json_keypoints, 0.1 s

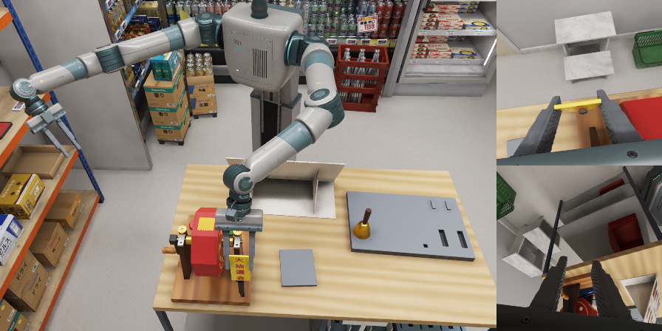R 777 -410 264, 6 57 -82, -98 19 5, 38. L 884 361 238, 43 20 -88, 42 -91 0, 55. Base. Camera 1342 671 1216, -60 -35 -72, -48 88 -3
{"right": {"points": [769.7, -478.0, 361.8, 805.7, -415.0, 262.0, 749.1, -404.1, 265.1]}, "left": {"points": [832.8, 336.7, 343.8, 900.2, 326.4, 238.1, 868.3, 394.6, 237.9]}, "base": [0.0, 0.0, 0.000]}

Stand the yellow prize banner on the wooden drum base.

{"right": {"points": [769.6, -477.9, 361.9, 805.5, -414.8, 262.1, 749.0, -403.9, 265.3]}, "left": {"points": [830.6, 336.4, 342.2, 896.8, 328.7, 236.5, 867.2, 391.6, 236.3]}, "base": [-0.1, -0.1, 0.000]}
